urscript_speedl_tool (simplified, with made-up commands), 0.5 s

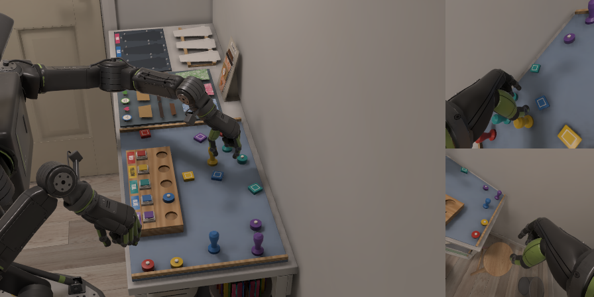R -209 1017 953, 1 100 0, 100 -1 4, 27, tips 15 18 125, 15 76 126, 7 44 74, -10 40 66, -22 39 60. L 21 1165 1441, -1 100 -1, -99 -1 16, 26, tips 15 -19 124, 15 -75 126, 6 -44 74, -10 -40 66, -21 -39 59. Base. Camera 2046, 1 62 78, 100 -1 0

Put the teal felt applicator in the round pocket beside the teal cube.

right: speedl(in_tool([0.000, 0.000, 0.000, 0.00, 0.00, 0.00]), a=5)
right: rq_move(185)
right: set_thumb([0.000, 0.000, 0.000])
right: set_index([0.000, 0.000, 0.000])
right: set_middle([0.000, 0.000, 0.000])
right: set_ring([0.000, 0.000, 0.000])
right: set_little([0.000, 0.000, 0.000])
left: speedl(in_tool([-0.108, -0.080, 0.046, 0.01, -0.01, -0.11]), a=5)
left: rq_move(186)
left: set_thumb([0.000, 0.000, 0.000])
left: set_index([0.000, 0.000, 0.000])
left: set_middle([0.000, 0.000, 0.000])
left: set_ring([0.000, 0.000, 0.000])
left: set_little([0.000, 0.000, 0.000])
set_base([0.000, 0.000, 0.000])
